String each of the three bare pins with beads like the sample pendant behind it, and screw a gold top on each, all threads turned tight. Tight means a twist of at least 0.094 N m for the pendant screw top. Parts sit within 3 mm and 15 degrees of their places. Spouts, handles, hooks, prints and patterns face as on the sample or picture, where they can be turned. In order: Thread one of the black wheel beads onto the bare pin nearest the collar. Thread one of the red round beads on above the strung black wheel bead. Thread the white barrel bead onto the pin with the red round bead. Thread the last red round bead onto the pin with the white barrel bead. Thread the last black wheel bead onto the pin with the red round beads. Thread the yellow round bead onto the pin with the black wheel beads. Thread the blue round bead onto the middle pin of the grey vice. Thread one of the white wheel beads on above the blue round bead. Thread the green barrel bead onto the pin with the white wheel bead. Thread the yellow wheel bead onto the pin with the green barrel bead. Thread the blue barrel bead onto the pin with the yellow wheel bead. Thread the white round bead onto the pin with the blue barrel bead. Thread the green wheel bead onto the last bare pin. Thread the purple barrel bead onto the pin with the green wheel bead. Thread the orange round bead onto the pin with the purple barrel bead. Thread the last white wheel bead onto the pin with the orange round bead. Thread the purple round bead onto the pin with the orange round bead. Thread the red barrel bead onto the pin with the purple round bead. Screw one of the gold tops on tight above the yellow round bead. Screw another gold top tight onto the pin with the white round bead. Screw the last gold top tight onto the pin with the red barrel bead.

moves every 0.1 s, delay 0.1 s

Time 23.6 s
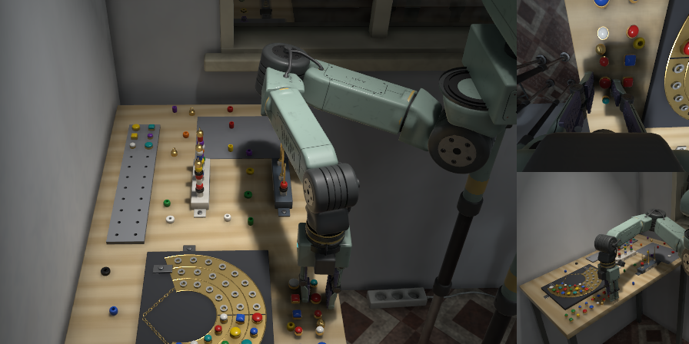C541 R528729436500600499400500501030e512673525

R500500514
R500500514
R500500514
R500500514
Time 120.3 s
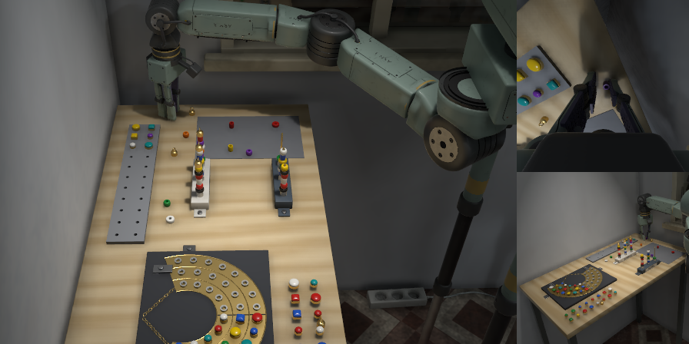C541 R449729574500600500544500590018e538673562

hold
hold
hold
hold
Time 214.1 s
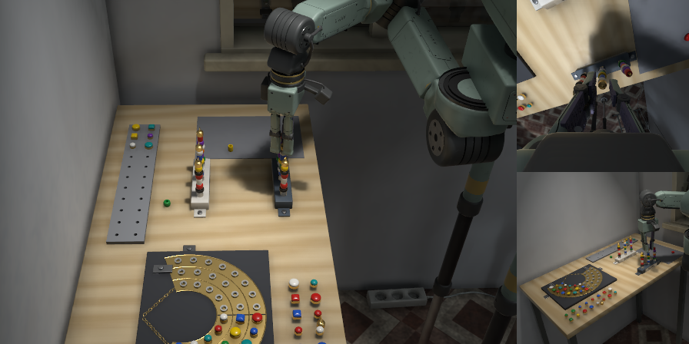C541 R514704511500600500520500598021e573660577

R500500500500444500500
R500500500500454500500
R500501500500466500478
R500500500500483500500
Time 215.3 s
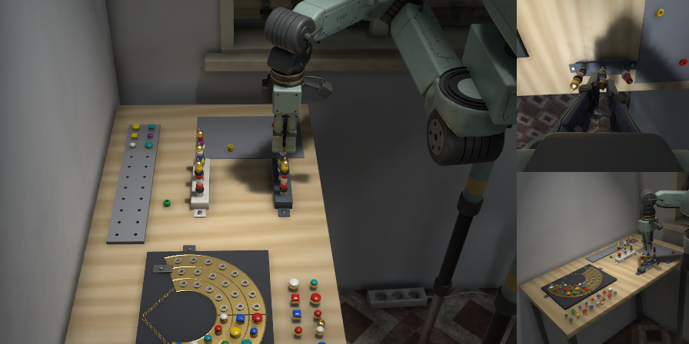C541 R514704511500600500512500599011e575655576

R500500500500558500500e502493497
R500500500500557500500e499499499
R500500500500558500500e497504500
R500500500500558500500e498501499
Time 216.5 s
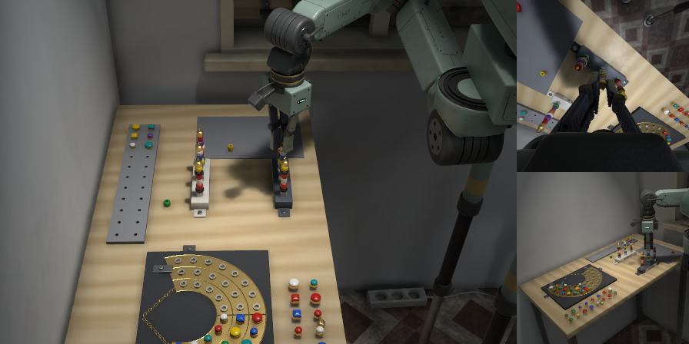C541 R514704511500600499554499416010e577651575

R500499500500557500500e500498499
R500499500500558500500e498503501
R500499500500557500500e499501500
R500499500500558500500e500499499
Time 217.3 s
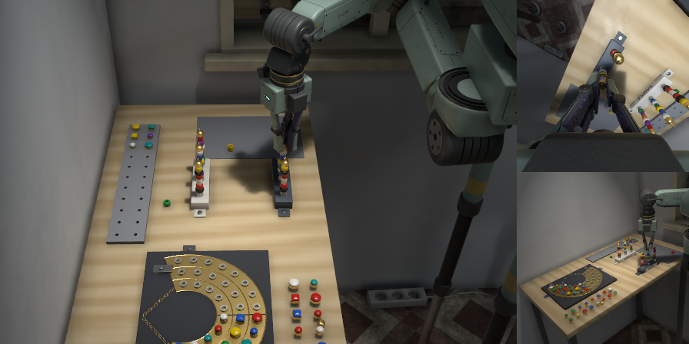C541 R514704511500600499411500454010e577651575

R500499500501556500500e503491497
R501499500500547500500e502495498
R500499500500535500500
R500499500500519500500
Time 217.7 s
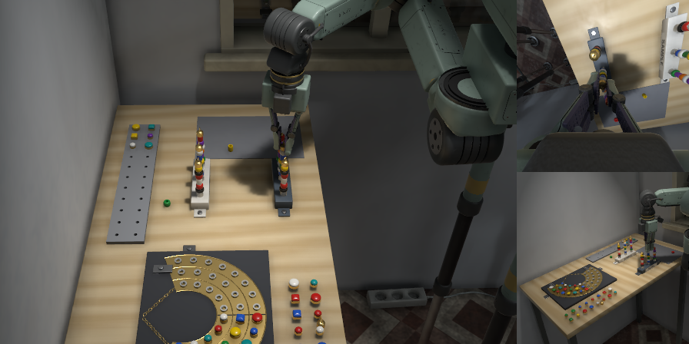C541 R514704511500600500404500527010e578648574

hold
hold
hold
R500499500500498500511
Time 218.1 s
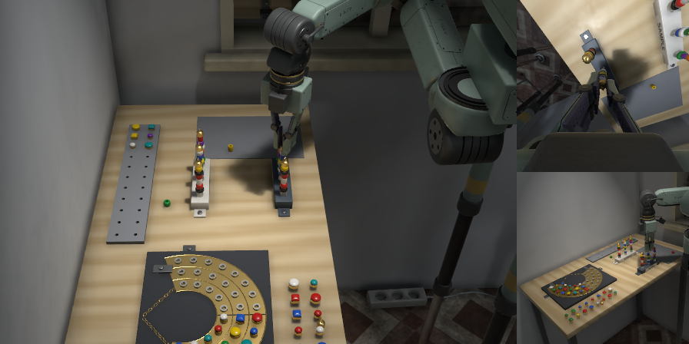C541 R514704511500600500410500543010e579647574

R500499500500494500500
R500499500500481500500
R500500500500465500500e490521506
R500501500500453500500
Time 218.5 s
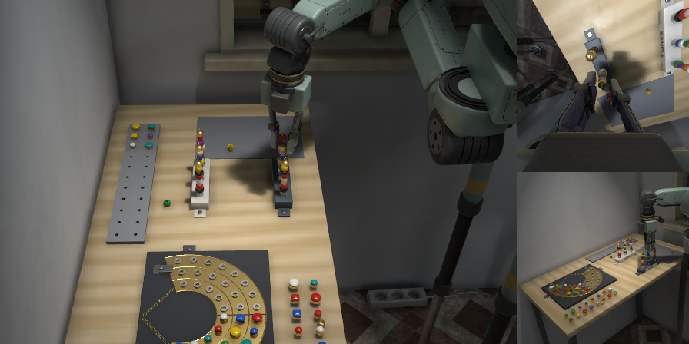C541 R514704511500600500403500526022e578648574

R500501499500446500500
R500500499500443500500
R500500499500442500500e493513502
R500500500500443500500e499501500
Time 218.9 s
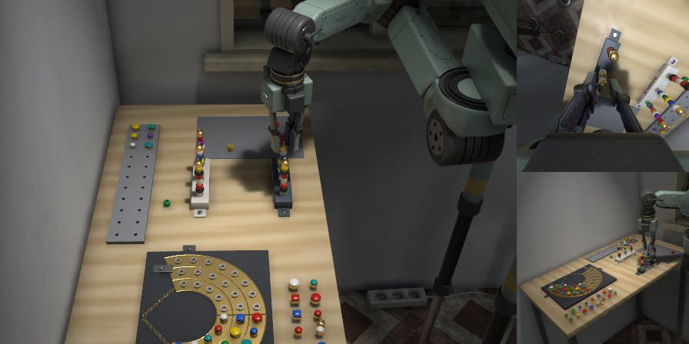C541 R514704511500600500413500451022e573659577

R501500500500443500500e500500500
R501500500500443500500e501498500
R501501500500441500500e500500500
R500500501500441500500e501499500
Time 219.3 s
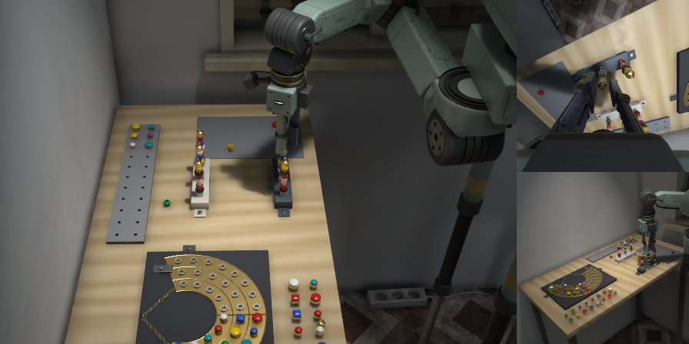C541 R514704511500600500476500403022e573660577

R500500500500442500500e501497499
R500500500500443500500e500500500
R501500500500443500500e501499500
R500500500500441500500e500502501
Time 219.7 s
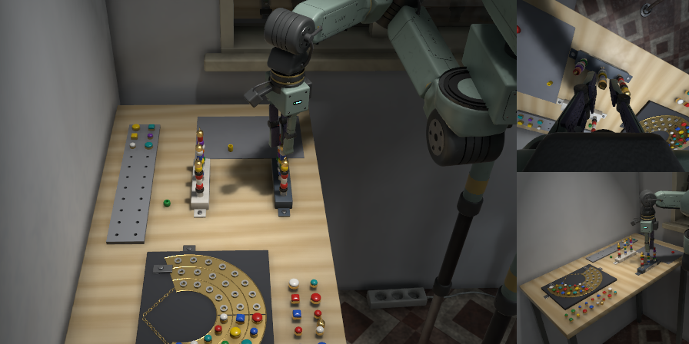C541 R514704511500600500555500417022e573659577

R500500501500443500500e501499500
R500500500500441500500e501499500
R500500501500442500500e500501500
R500500500499443500500e501499500
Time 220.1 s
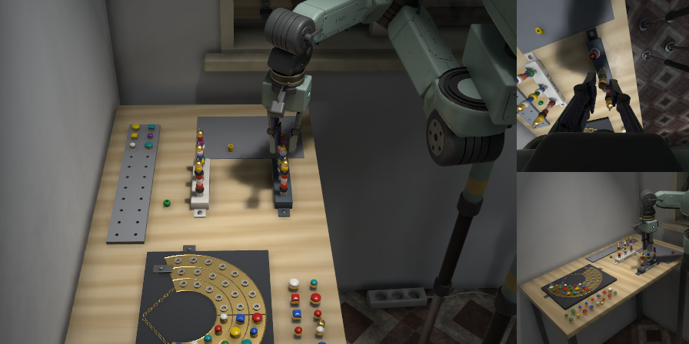C541 R514704511500600500599500483022e573659577

R500500500499442500500e500501500
R500500500500443500500e500499500
R500500500500442500500e500498499
R499499500500442500500e499500500
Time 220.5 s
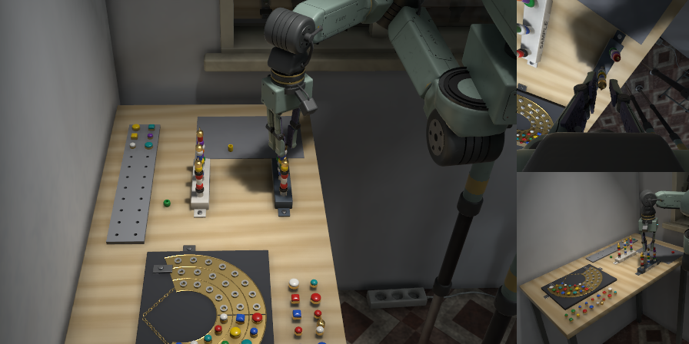C541 R514704511500600500580500561022e573660577

R500500500500442500500e500499500
R499500500500442500500e498501500
R500500500500441500500e501498500
R500500500500442500500
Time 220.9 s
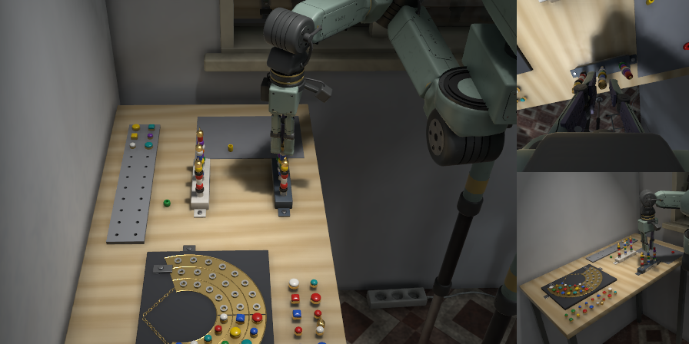C541 R514704511501600500510500600022e573659577

R500500500500444500500e492520504
R499500500499453500500
R499500500500465500478
R500500500500483500500
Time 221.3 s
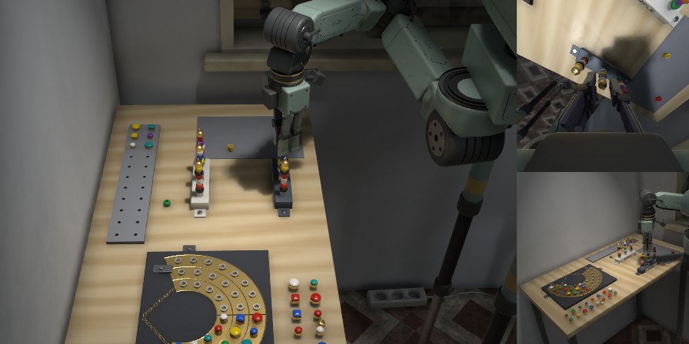C541 R514704511501600499442501581022e570666578

R501500500500498500500
R500500500500519500500e506488499
R500500500501535500500
R500500500500547500500
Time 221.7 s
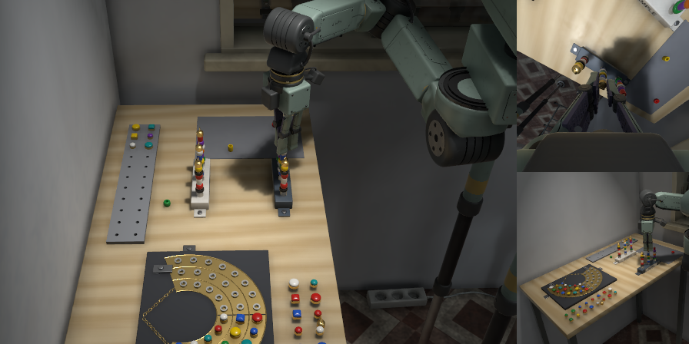C541 R514704511500600500449501586012e570666578

R500500500500554500500
R500500500500558500500e514469494
R500500500500559500500
R500500500501557500500e507484496
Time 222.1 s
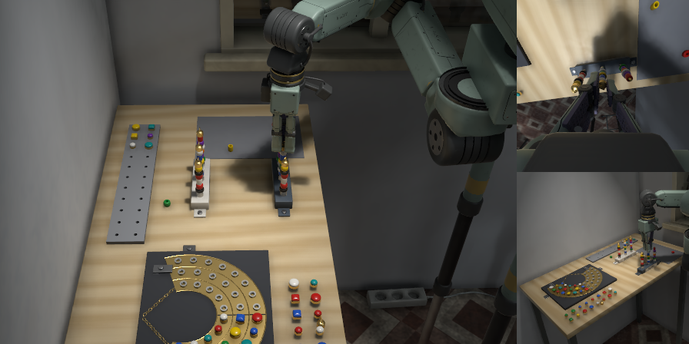C541 R514704511500600500522500598011e575656576

R500500500501557500500e503493498
R500500500500558500500e501498499
R500500500500559500500e500499500
R500500500500557500500e501497499
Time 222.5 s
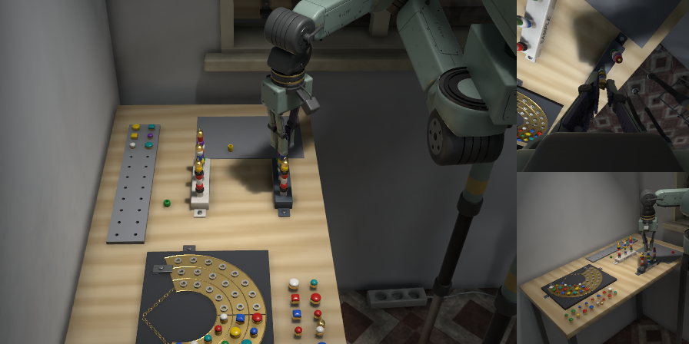C541 R514704511500600500586500550011e577651575

R500500500500558500500e500500500
R500500500500558500500e498505501
R500500500500557500500e499501500
R500500500500557500500e499500499
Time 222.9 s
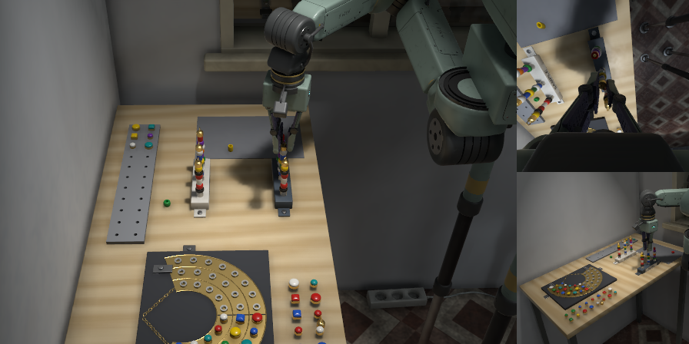C541 R514704511500600500596500471011e577651575

R500500500500558500500e501497499
R500500500500559500500e500499499
R500500500500559500500e499499499
R500500500500558499500e499501500
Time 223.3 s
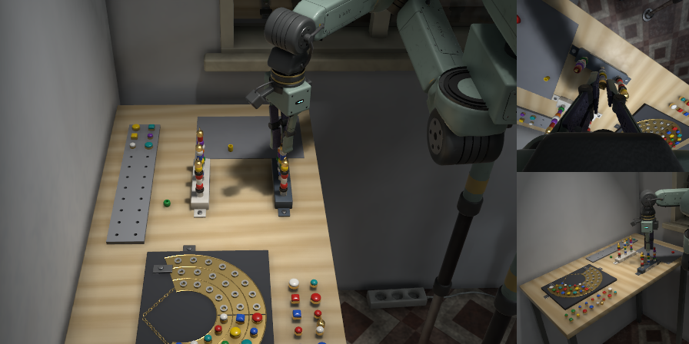C541 R514704511500600500544500410011e577650575

R500500500500558499500e498501500
R500500500500558500500e498503500
R500500500501557500500e501497499
R500500500501559500500e500499500
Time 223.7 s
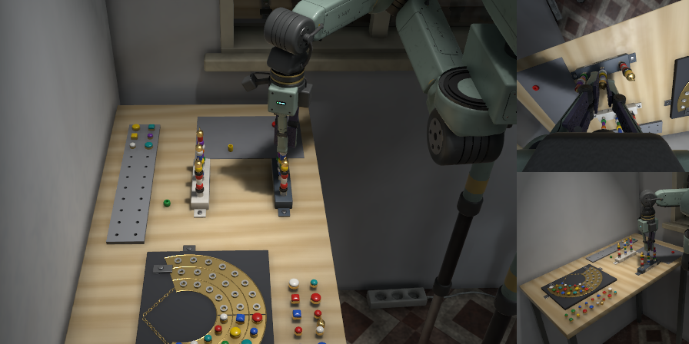C541 R514704511500600500464500407011e577651575

R500500501500557499500e501497499
R500500501500558499500e500499500
R500500501500558500500e498503500
R500499500501558500500e501496499
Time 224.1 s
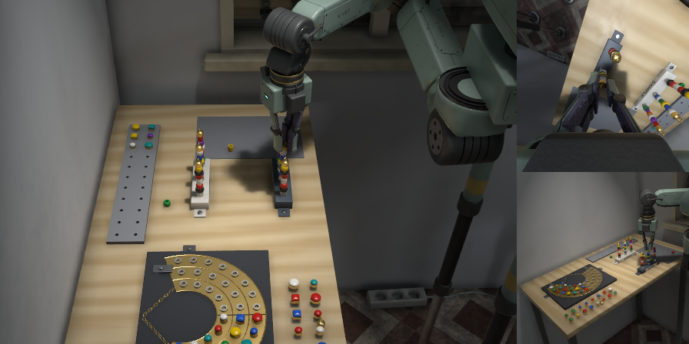C541 R514704511500600499407500462011e577650575

R500499500501556500500e502492497
R500499500500547500500e502495498
R500499500500535500500
R500499500500519500500
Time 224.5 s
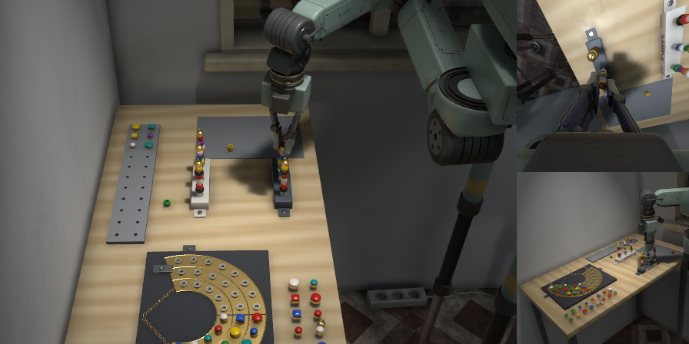C541 R514704511500600500406500533011e578649574

hold
hold
hold
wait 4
R500499500500498500510
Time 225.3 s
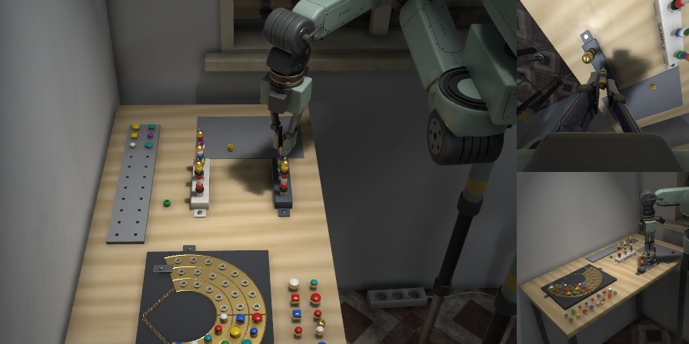C541 R514704511500600500410500543011e578647574

R500499500500494500500
R500499500500481500500e495513505
R500500500500467500500
R500500500500454500500
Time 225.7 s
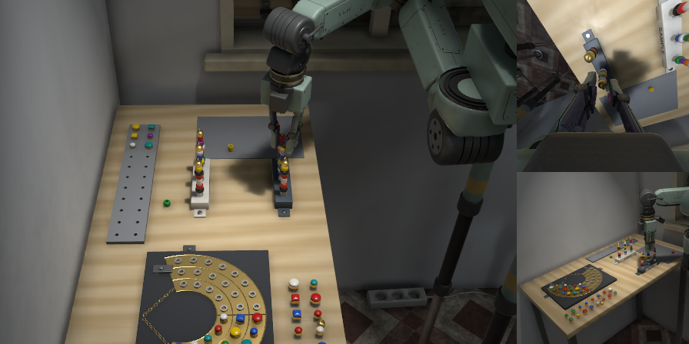C541 R514703511500600500405500533021e577649574

R500500500500448500500
R501500500500445500500e491519504
R500501500500445500500e494512502
R500501499500443500500e497504500
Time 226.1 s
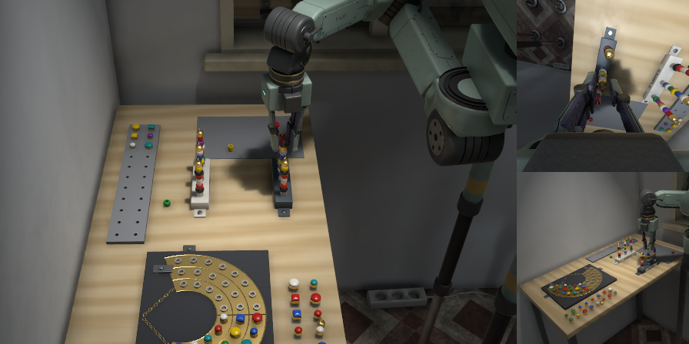C541 R514703511500600500407500465021e573658577

R500500500500445500500e498503500
R501500500500445500500e501497499
R501500500500445500500e500500500
R501500500500445500500e501499500
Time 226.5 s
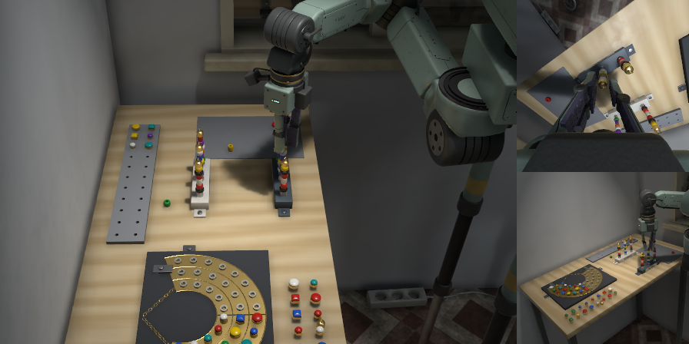C541 R514704511500600500461500408021e573660577

R500500500500444500500e498503500
R500500500500446500500e500500500
R500500500500444500500e501498500
R500500500500444500500e500500500
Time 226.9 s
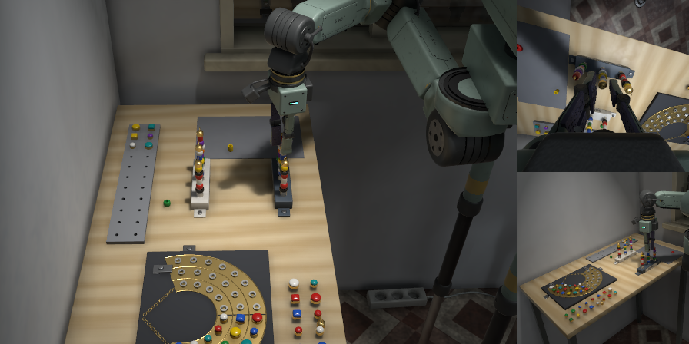C541 R514704511500600500537500407021e572660577

R500500500500443500500e502497500
R500500500499444500500e501500500
R500500501500445500500e501499500
R500501500500444500500e498505501
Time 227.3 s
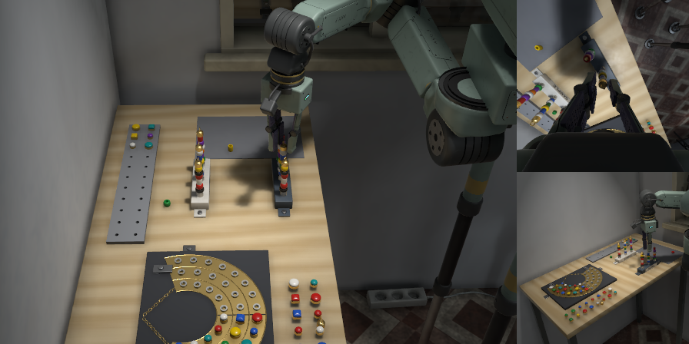C541 R514703511500600500592500461021e573659577

R500500500500445500500e499501500
R500500500500444500500e501498500
R500500501500444500500e500500500
R500500500500446500500e502498500
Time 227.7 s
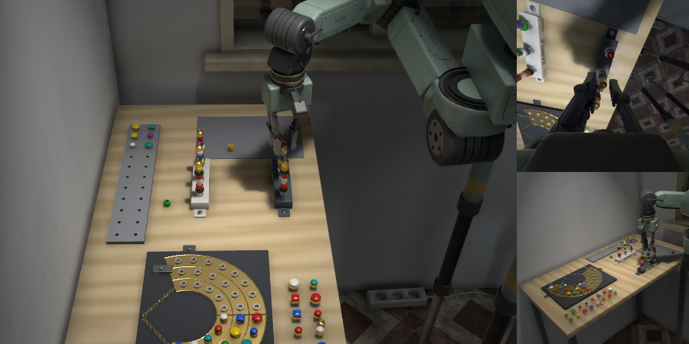C541 R514704511500600500592500539021e573660577

R500500500500445500500e501499500
R500500500500445500500e501498500
R500500500500444500500e498504501
R500500500500444500500e499502500
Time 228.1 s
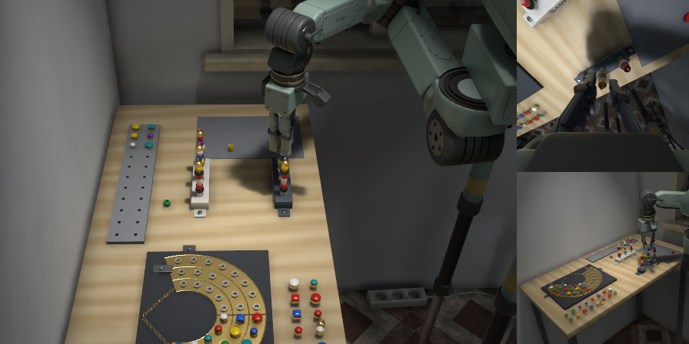C541 R514704511500600500538500592021e573660577

R500500500500445500500e496508501
R500500500500455500500
R499500500500468500478
R499501500500484500500
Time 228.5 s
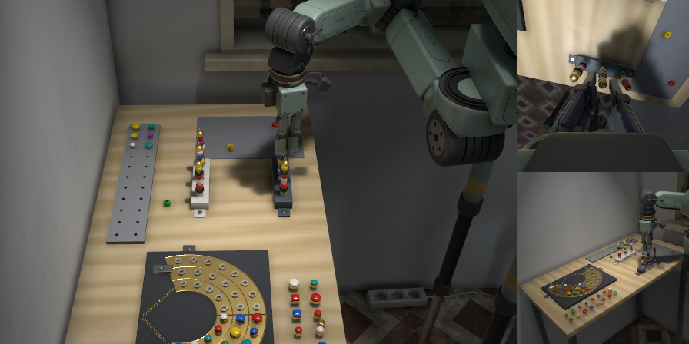C541 R514704511500600500466500594021e572663578

R500500500500499500500
R501500500500518500500
R501500500500533500500
R500500500500545499500e511475496
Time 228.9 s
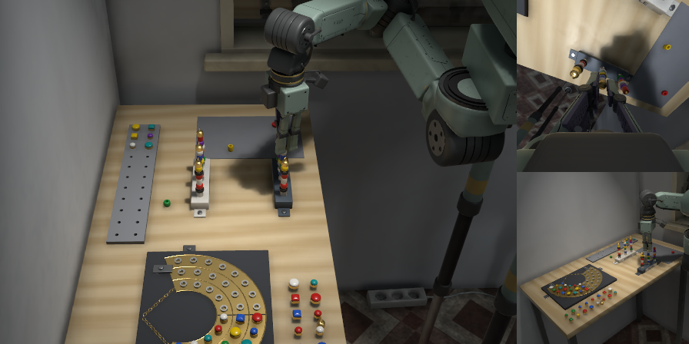C541 R514704511500600500462500593012e571664578

R500500500500552499500
R500500500500556500500
R500500500501555500500e509481496
R500500500501555500500e505488497
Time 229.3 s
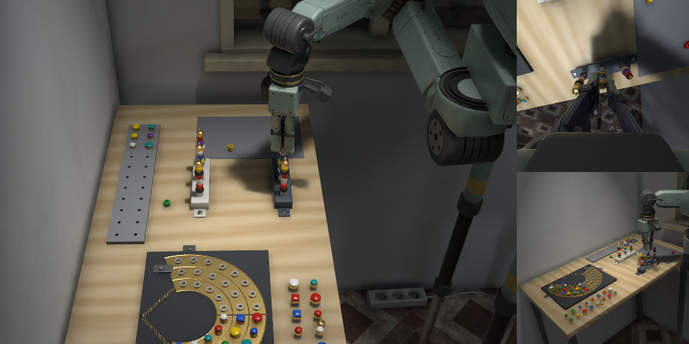C541 R514704511500600500531500595011e576654576

R500500500500556500500e500499499
R500500500500557500500e501499500
R500500500500556500500e500500500
R500500500500556500500e499501500
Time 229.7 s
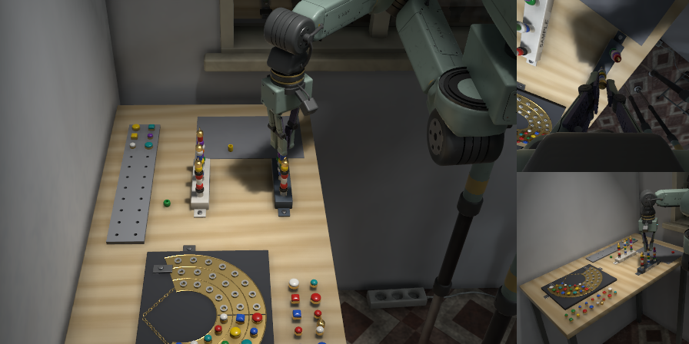C541 R514704511501600500589500545011e577651575

R500500500500555500500e500499499
R500499500501556500500e499501500
R500499500501556500500e500498499
R500499500500556500500e500500500
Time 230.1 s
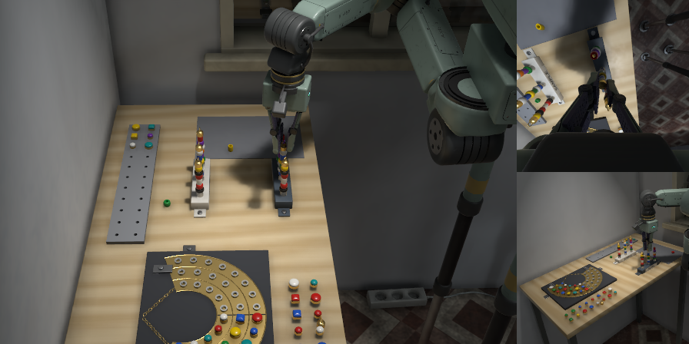C541 R514704511500600500595500469011e577651575

R500499500500556500500e500500500
R500499500500556500500e500498499
R500499500500557500500e500500500
R500499500500556500500e500498499
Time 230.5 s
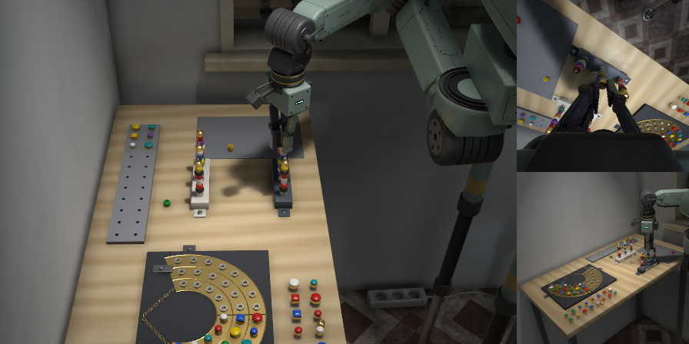C541 R514704511500600500545500410011e577651575

R500500500500556499500e499499499
R500500500500556499500e500499500
R500500500501556500500e500497499
R500500501501557500500e499500500
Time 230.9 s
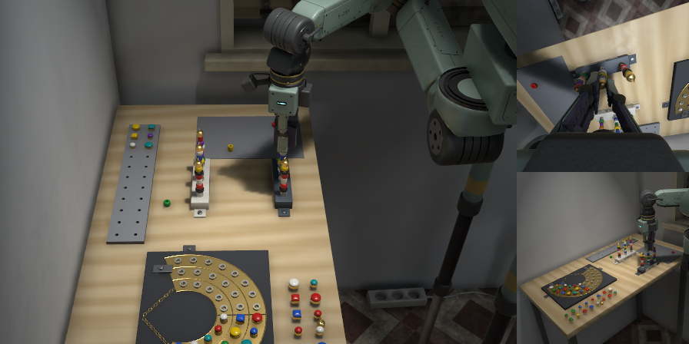C541 R514704511500600499469500405011e577651575

R501500500500557500500e500499499
R500500500500557500500e500500500
R500500501500556499500e500500500
R500500500500556499500e501497499
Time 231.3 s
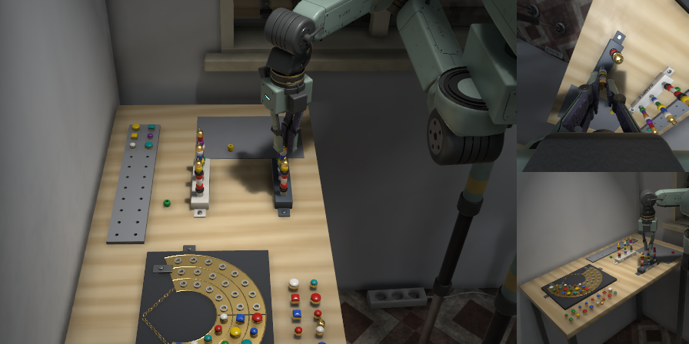C541 R514704511500600500410500456011e577651575

R501500500500555499500e505489496
R501500500501546500500e502494498
R501500500500533500500e500500500
R500500500500518500500
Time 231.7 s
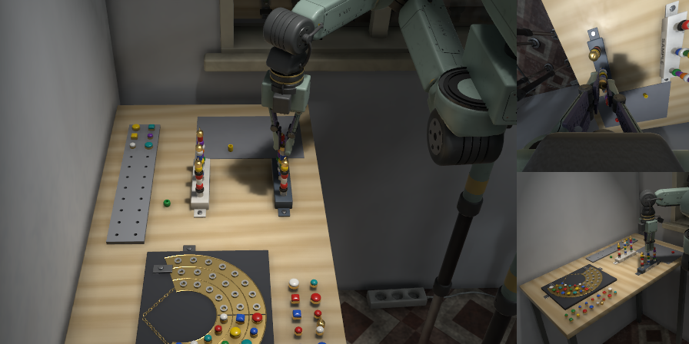C541 R514704511500600500404500528011e578648574

hold
hold
hold
R500499500500500500516
